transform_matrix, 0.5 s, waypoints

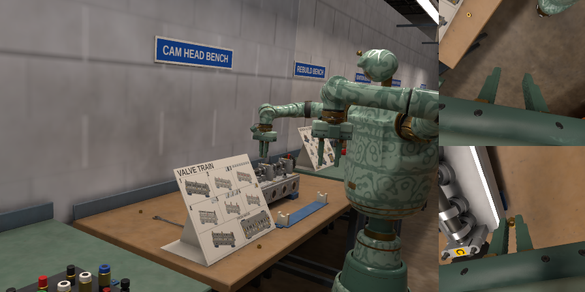R 411 -418 187, 0 0 -100, 71 -70 0, 12. L 433 363 316, 0 0 -100, -97 26 0, 36. Base. Camera 943 1445 534, -16 -97 -16, -99 15 6
right matrix: 0.703 0.712 0.002 0.411 0.712 -0.703 -0.004 -0.418 -0.001 0.004 -1.000 0.187; gripper: 0.012
left matrix: -0.260 -0.966 0.001 0.433 -0.966 0.260 -0.003 0.363 0.002 -0.002 -1.000 0.316; gripper: 0.036
base: 0.000 0.000 0.000

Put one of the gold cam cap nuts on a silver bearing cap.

right matrix: -0.207 0.978 -0.002 0.367 0.978 0.207 0.001 -0.402 0.002 -0.002 -1.000 0.211; gripper: 0.000
left matrix: -0.256 -0.967 0.008 0.433 -0.967 0.256 0.008 0.362 -0.010 -0.005 -1.000 0.317
base: 0.000 0.000 0.001
